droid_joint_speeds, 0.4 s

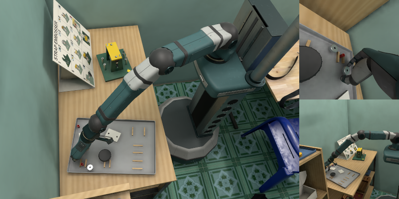R joints -22 77 56 8 -24, 751 277 23, 17 -20 -97, 76 65 0, 21, tips 15 21 124, 15 71 126, 7 43 75. Torso joints 719. Base. Camera 580 617 1083, -17 -46 -87, -97 21 8

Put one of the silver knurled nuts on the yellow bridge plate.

[0.00, 0.00, 0.00, 0.00, 0.00, 0.87, 0.000, 0.015, 0.000, 0.000, -0.018, -0.003, 0.000, 0.000, 0.000, 0.000, 0.000, 0.000, 0.000]
